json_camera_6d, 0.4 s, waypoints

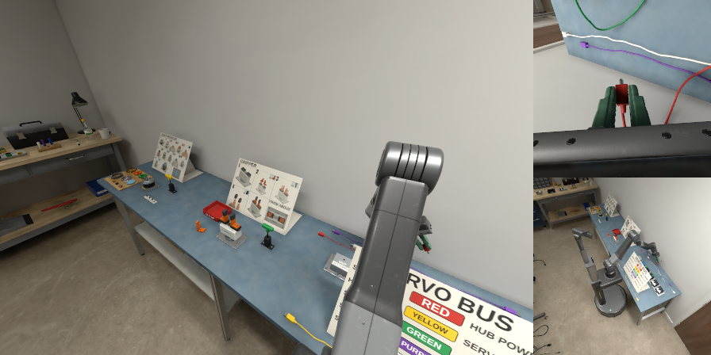R 595 258 750, 62 77 14, -61 36 71, 15. Base. Camera 755, 0 -87 -50
{"arm": {"position": [0.595, 0.258, 0.750], "rotation": [-0.493, 0.529, -0.691, -0.605, 0.362, 0.709], "gripper": 0.015}, "base": [0.000, 0.000, 0.000]}

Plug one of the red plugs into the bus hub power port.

{"arm": {"position": [0.483, 0.249, 0.779], "rotation": [-0.584, 0.736, -0.342, -0.405, 0.100, 0.909], "gripper": 0.000}, "base": [0.000, 0.000, 0.000]}
